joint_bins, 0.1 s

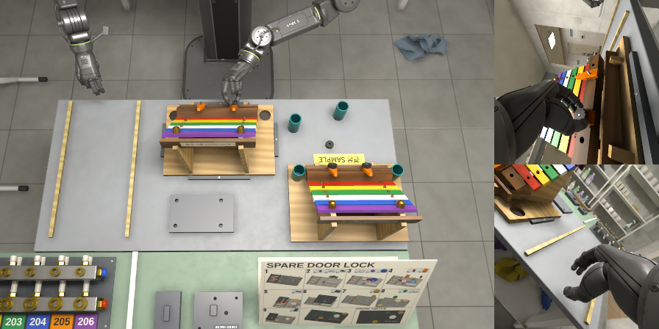R joints -17 72 -2 115 49 -39 22, 449 -373 91, 10 0 -100, 98 20 10, 30, tips 13 18 104, 20 61 105, 5 61 106, -8 34 56, -18 33 50. L joints 26 38 -66 114 -31 -38 37, 506 42 95, 77 0 -63, -40 78 -48, 17, tips 13 -24 104, 19 -53 104, 5 -54 104, -8 -34 49, -18 -33 44. Torso joints 762. Base. Camera 1126 77 1246, -34 1 -94, 1 100 0

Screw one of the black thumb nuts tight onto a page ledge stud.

128 128 128 128 128 128 128 96 128 128 128 128 128 128 128 128 128 128 128 128 128 128 128 164 128 96 127 166 131 91 8 128 128 128 128 128 128 128 128 128 128 127 127 128 127 128 128 128 128 128
